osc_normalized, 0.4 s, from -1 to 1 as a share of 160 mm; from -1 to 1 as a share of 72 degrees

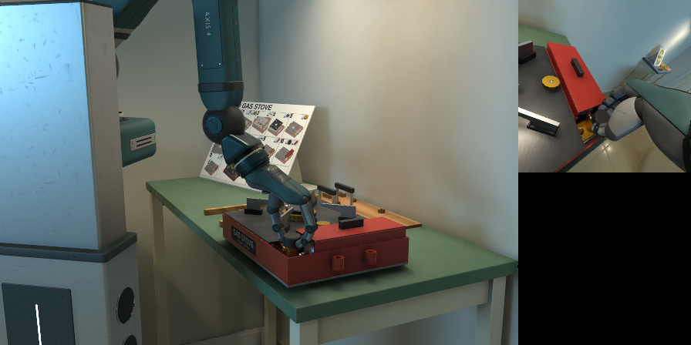R 16 -408 84, 13 -5 -99, -34 -94 0, 25, tips 16 26 124, 21 66 125, 4 67 125. Base. Camera -895 -568 383, 95 23 -19, 23 -97 -1

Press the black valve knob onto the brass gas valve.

[0.001, 0.001, -0.015, 0.006, 0.007, 0.016, 0.79, 0.000, 0.000, 0.000, 0.000, 0.000, 0.000, 0.000, 0.000, 0.000, 0.000, 0.000, 0.000]
